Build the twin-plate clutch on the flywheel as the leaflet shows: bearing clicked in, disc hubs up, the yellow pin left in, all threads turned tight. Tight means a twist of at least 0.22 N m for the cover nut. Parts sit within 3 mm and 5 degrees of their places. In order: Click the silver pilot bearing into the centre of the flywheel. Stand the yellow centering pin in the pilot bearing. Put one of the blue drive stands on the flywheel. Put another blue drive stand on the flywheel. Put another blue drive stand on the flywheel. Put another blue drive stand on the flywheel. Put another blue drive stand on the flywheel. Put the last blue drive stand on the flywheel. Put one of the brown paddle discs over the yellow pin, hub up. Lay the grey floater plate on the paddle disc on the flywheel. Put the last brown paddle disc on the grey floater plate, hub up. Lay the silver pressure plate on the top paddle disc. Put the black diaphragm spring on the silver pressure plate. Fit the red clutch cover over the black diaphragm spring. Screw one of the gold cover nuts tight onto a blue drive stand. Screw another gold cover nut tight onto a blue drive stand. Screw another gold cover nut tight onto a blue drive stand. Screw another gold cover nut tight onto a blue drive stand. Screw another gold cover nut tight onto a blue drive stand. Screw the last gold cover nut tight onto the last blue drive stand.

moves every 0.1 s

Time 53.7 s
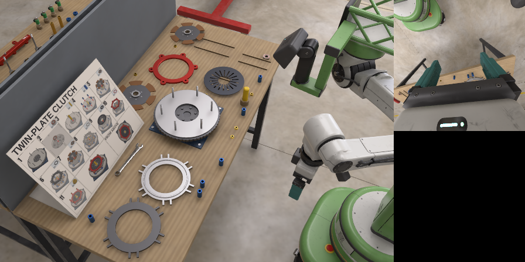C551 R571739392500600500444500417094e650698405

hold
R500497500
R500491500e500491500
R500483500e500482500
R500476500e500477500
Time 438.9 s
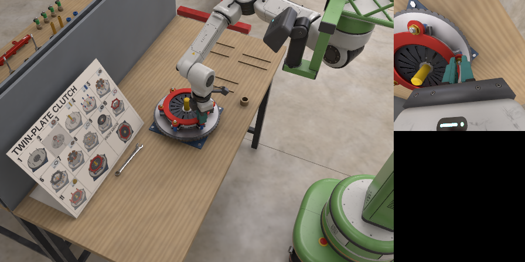C551 R501791494501600500544500410013e541695556

hold
hold
hold
hold
R500500500500523500500
R500500500500547501500
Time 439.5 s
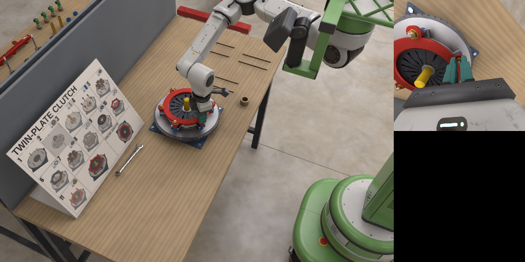C551 R501791494501600500524500403012e541695556

R500500500500557500500e499495498
R500500500500558500500
R500500500500558500500
R500500500500558500500
R500500500500558500500
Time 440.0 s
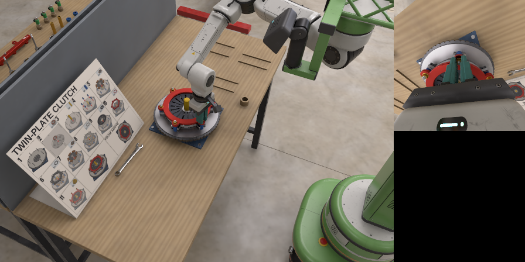C551 R501791493500600499428500431012e541693555

R500500500500558500500
R500500501500557500500
R500500501500557500500
R500500501500558500500
R500500501500558500500
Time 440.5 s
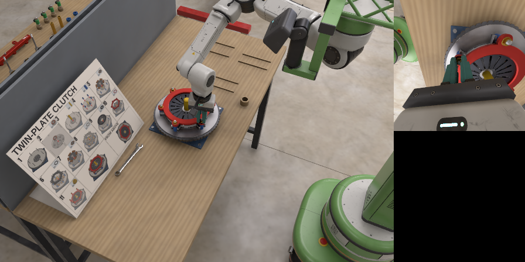C551 R501791493500600499404500527012e540692554

R501500501500558500500
R501500501500558500500
R501500501500558499500
R501500501500558499500
R501500500500558499500
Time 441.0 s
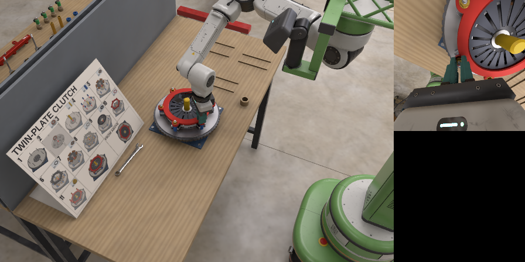C551 R501791494499600500476500597012e540690553

R501500500500557499500
R501500500500553499500
R501500500500549500500
R501500500500546500500
R501500500500545500500
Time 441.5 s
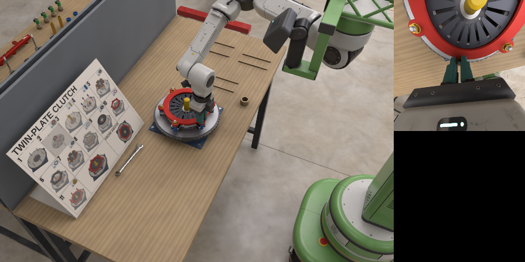C551 R501791494499600500562500579012e539688552

R501500500500546499500
R501500500500545499500
R500500500500492500500
hold
hold
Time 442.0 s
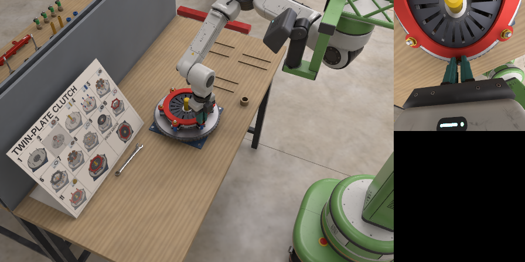C551 R501791494500600500575500566012e539688552

hold
hold
R500500500500499500516
hold
hold
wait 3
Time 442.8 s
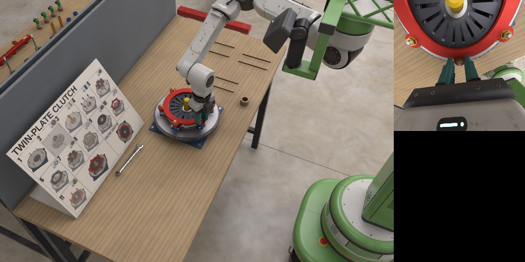C551 R501791494500600500574500567028e539688552

hold
hold
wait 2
R501487500
R503474500
R512463500
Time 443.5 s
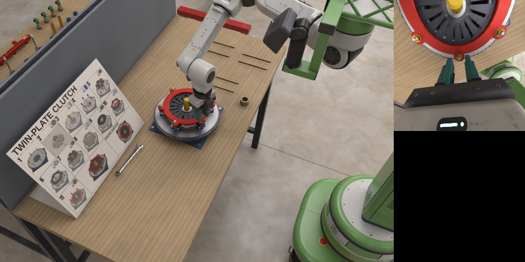C551 R502784494500600500574500567028e540684553

R523458501
R533457500e523470514
R539461501e526481519
R539466501e525493521
R535470501e523500521
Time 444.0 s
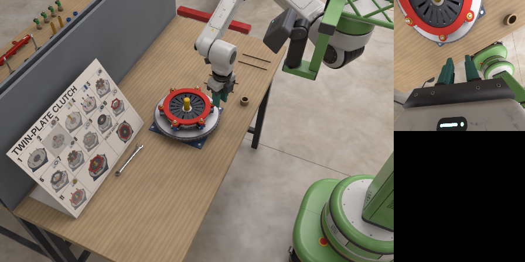C551 R520764494499600500574500567028e552672561

R527478500e517506517
R518485500e511504510
R509492500e505501504
hold
hold
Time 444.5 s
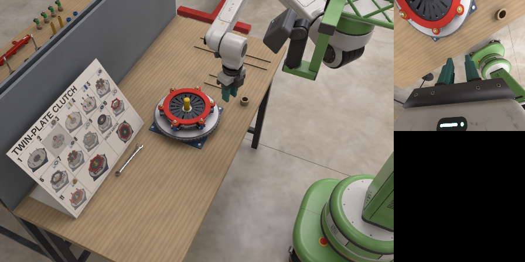C551 R526759494500600500574500567028e557673566

hold
hold
R500500500
hold
hold
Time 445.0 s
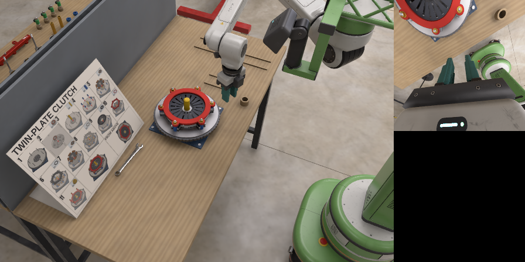C551 R526759494500600500574500567028e557673566

hold
hold
hold
hold
hold
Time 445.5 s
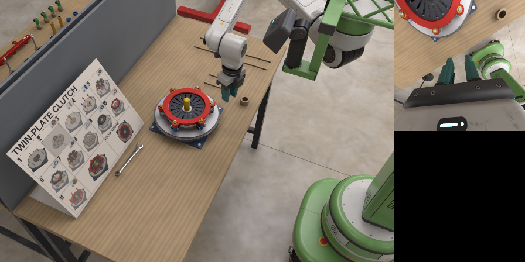C551 R526759494500600500574500567028e557673566

done
